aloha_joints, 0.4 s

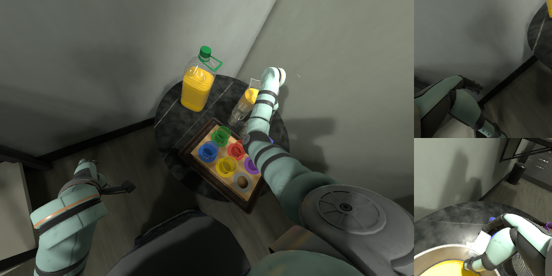R joints 61 29 54 67 5 -127 173, 532 -636 539, 31 -34 -89, -95 -20 -25, 45, tips 14 4 105, 17 61 105, 3 63 106. L joints 31 10 -30 137 29 -139 94, 459 112 572, 0 0 -100, -97 -24 0, 81, tips 13 10 103, 18 -89 104, 3 -89 105. Torso joints 16. Base. Head -29 39. Camera 317 -43 1044, 28 -37 -89, -41 -88 23
[0.537, 0.173, -0.523, 2.389, 0.508, -2.420, 1.648, 1.00, 0.013, 0.010, 0.103, 0.018, -0.089, 0.104, 0.003, -0.089, 0.105, 1.070, 0.497, 0.938, 1.167, 0.079, -2.215, 3.012, 0.56, 0.014, 0.004, 0.105, 0.017, 0.061, 0.105, 0.003, 0.063, 0.106, 0.016, 0.000, 0.000, 0.000, -0.498, 0.680]

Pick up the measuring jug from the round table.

[0.536, 0.172, -0.522, 2.393, 0.509, -2.422, 1.648, 1.00, 0.013, 0.010, 0.103, 0.018, -0.089, 0.104, 0.003, -0.089, 0.105, 1.095, 0.468, 0.981, 1.133, -0.027, -2.164, 2.993, 0.37, 0.020, 0.032, 0.102, 0.017, 0.039, 0.098, 0.003, 0.048, 0.101, 0.016, 0.000, 0.000, 0.000, -0.495, 0.681]
